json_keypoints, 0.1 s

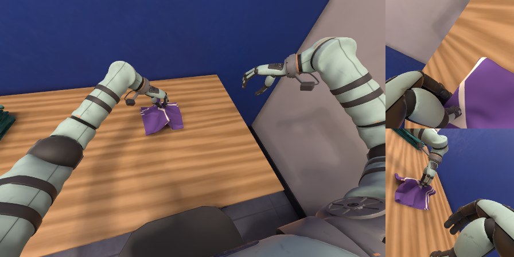R 484 -343 1040, 17 17 -97, 67 71 24, 38, tips 13 14 105, 18 65 105, 3 65 105. L 611 -14 902, 14 0 -99, -1 100 0, 0, tips 15 -37 102, 17 -49 105, 3 -45 104. Base. Head -15 45. Camera 148 -23 1339, 57 -18 -80, -26 -97 4
{"right": {"points": [463.8, -363.5, 1156.5, 464.5, -363.5, 1033.0, 503.4, -322.3, 1047.0], "thumb": [12.6, 14.0, 104.6], "index": [17.7, 65.0, 105.3], "middle": [3.2, 64.9, 105.3]}, "left": {"points": [595.0, -14.1, 1020.9, 611.4, -4.2, 902.1, 611.5, -24.2, 902.1], "thumb": [14.5, -37.4, 102.2], "index": [16.7, -49.1, 105.3], "middle": [3.3, -45.0, 103.6]}, "base": [0.0, 0.0, 0.000], "head": [-0.262, 0.786]}

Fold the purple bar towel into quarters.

{"right": {"points": [463.7, -363.5, 1156.5, 464.6, -363.4, 1033.0, 503.2, -322.4, 1047.0], "thumb": [12.5, 14.0, 104.6], "index": [17.7, 65.2, 105.3], "middle": [3.2, 65.1, 105.2]}, "left": {"points": [594.8, -13.9, 1036.4, 608.9, -3.1, 917.3, 609.2, -23.1, 917.3], "thumb": [15.5, -56.8, 92.1], "index": [16.5, -31.1, 97.1], "middle": [4.3, -41.1, 101.9]}, "base": [0.0, 0.1, 0.000], "head": [-0.260, 0.785]}
